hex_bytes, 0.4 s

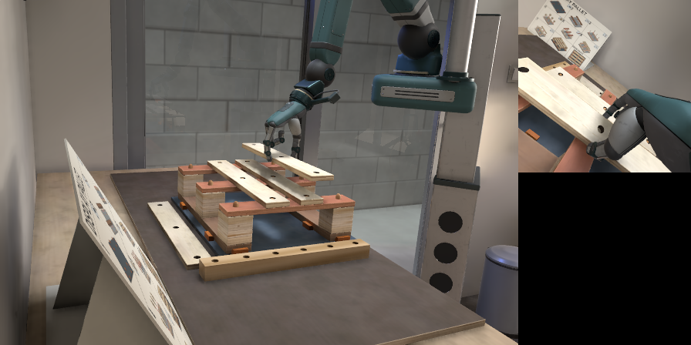R 67 237 1161, 4 99 -11, -92 -1 -39, 33, tips 15 13 124, 15 78 125, 7 45 63. Base. Camera 414, 1 24 97, 100 -5 0

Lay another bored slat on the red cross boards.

7B055B89680F807806D05800800800800800800800800800800800800
